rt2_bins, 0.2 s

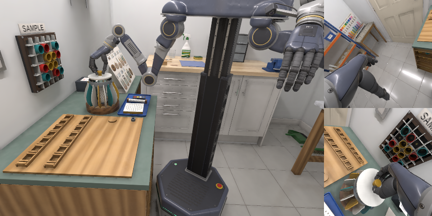R 321 -506 217, 0 0 -100, 82 -57 0, 18, tips 15 30 124, 22 63 125, 4 63 125, -12 58 122, -28 60 110. L 361 311 359, 0 0 -100, -100 0 0, 96, tips 15 12 123, 21 -106 124, 4 -106 125, -13 -107 122, -28 -104 102. Base. Camera 931 288 485, -76 -48 -44, -55 83 5

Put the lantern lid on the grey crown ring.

0 128 128 125 128 128 128 246 128 128 128 128 128 128 129 127 126 128 128 128 128 128 128 128 128 128 128 128 128 0 128 128 128 128 128 128 128 128 128 128 128 128 128 128 128 128 128 128
